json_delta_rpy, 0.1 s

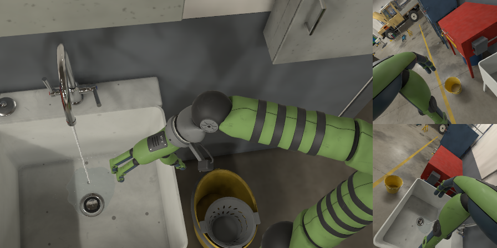R 371 -422 1241, 0 0 -100, 100 0 0, 118, tips 15 -28 141, 23 110 144, 6 110 144. L 583 -57 1286, 0 0 -100, -100 0 0, 118, tips 15 27 141, 23 -110 144, 6 -110 144. Camera 448 -76 2199, -16 -42 -89, -98 18 9

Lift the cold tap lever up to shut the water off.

{"right": {"position": {"x": 0.0, "y": -3.1, "z": -3.0}, "rotation": {"roll": 0.1, "pitch": -0.2, "yaw": -1.0}}, "left": {"position": {"x": -0.1, "y": -0.4, "z": 0.2}}}
